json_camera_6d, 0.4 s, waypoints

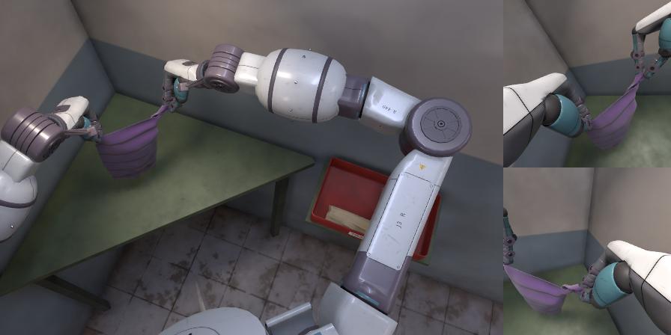R -210 -170 1127, -36 58 73, -51 -78 36, 0, tips 22 46 154, 31 63 155, 7 64 156. L -381 -80 1062, 14 40 90, 19 88 -43, 0, tips 19 -54 153, 25 -67 155, 5 -60 154. Base. Camera 1286, 0 -43 -90
{"right": {"position": [-0.210, -0.170, 1.127], "rotation": [-0.778, 0.245, -0.578, -0.515, -0.776, 0.363], "gripper": 0.000, "thumb": [0.022, 0.046, 0.154], "index": [0.031, 0.063, 0.155], "middle": [0.007, 0.064, 0.156]}, "left": {"position": [-0.381, -0.080, 1.062], "rotation": [0.971, -0.236, -0.049, 0.194, 0.884, -0.426], "gripper": 0.000, "thumb": [0.019, -0.054, 0.153], "index": [0.025, -0.067, 0.155], "middle": [0.005, -0.060, 0.154]}, "base": [0.000, 0.000, 0.000]}

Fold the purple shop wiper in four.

{"right": {"position": [-0.219, -0.162, 1.130], "rotation": [-0.778, 0.246, -0.579, -0.515, -0.776, 0.363], "gripper": 0.000, "thumb": [0.022, 0.057, 0.150], "index": [0.029, 0.062, 0.153], "middle": [0.006, 0.063, 0.153]}, "left": {"position": [-0.381, -0.080, 1.062], "rotation": [0.976, -0.218, -0.030, 0.181, 0.875, -0.449], "gripper": 0.000, "thumb": [0.024, -0.080, 0.141], "index": [0.028, -0.045, 0.146], "middle": [0.007, -0.051, 0.149]}, "base": [0.000, 0.000, 0.000]}
